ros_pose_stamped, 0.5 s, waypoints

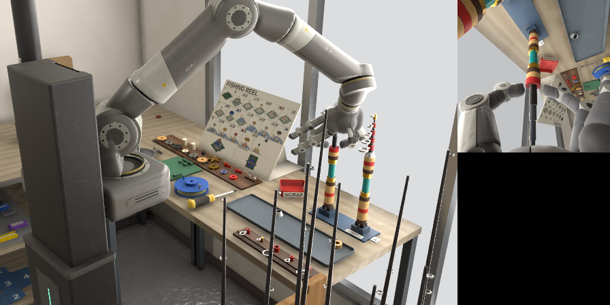R 683 -214 242, 30 38 -87, -76 65 2, 32, tips 0 -29 158, 30 124 158, 0 26 160, -30 124 158. Base. Camera -603 -1043 856, 65 65 -39, 71 -70 1
pose: {position: {x: 0.6827, y: -0.2140, z: 0.2415}, orientation: {x: -0.404, y: 0.880, z: 0.114, w: 0.224}}
gripper: {position: 0.0316}
thumb: {thumb_x: 0.0000, thumb_y: -0.0287, thumb_z: 0.1576}
index: {index_x: 0.0303, index_y: 0.1237, index_z: 0.1576}
middle: {middle_x: 0.0000, middle_y: 0.0262, middle_z: 0.1602}
ring: {ring_x: -0.0303, ring_y: 0.1235, ring_z: 0.1580}
base: {forward: 0.0000, left: 0.0000, turn_left: 0.000}

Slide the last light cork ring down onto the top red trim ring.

pose: {position: {x: 0.6334, y: -0.2636, z: 0.2515}, orientation: {x: -0.404, y: 0.880, z: 0.114, w: 0.225}}
gripper: {position: 0.0322}
thumb: {thumb_x: 0.0000, thumb_y: -0.0291, thumb_z: 0.1576}
index: {index_x: 0.0303, index_y: 0.1242, index_z: 0.1573}
middle: {middle_x: 0.0000, middle_y: 0.0267, middle_z: 0.1602}
ring: {ring_x: -0.0303, ring_y: 0.1235, ring_z: 0.1581}
